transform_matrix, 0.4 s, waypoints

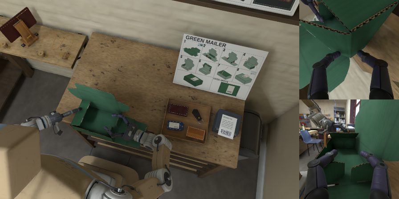R 365 -72 931, 17 99 -1, 99 -17 0, 59, tips 0 -38 146, 0 38 147. L 378 117 933, 72 -57 -39, 1 57 -82, 43, tips 0 30 146, 0 -30 146. Base. Camera 69 -373 2073, 38 12 -92, 29 -96 0
right matrix: 0.003 0.986 0.167 0.365 0.010 -0.167 0.986 -0.072 1.000 -0.002 -0.011 0.931; gripper: 0.059; thumb: 0.000 -0.038 0.146; index: 0.000 0.038 0.147
left matrix: -0.692 0.010 0.722 0.378 -0.586 0.575 -0.571 0.117 -0.421 -0.818 -0.392 0.933; gripper: 0.043; thumb: 0.000 0.030 0.146; index: 0.000 -0.030 0.146
base: 0.000 0.000 0.000

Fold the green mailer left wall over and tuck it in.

right matrix: 0.021 0.986 0.166 0.361 -0.003 -0.166 0.986 -0.074 1.000 -0.021 -0.001 0.922; gripper: 0.065; thumb: 0.000 -0.039 0.145; index: 0.000 0.042 0.147
left matrix: -0.706 0.147 0.693 0.375 -0.254 0.860 -0.442 0.106 -0.661 -0.488 -0.570 0.920; gripper: 0.044; index: 0.000 -0.031 0.147
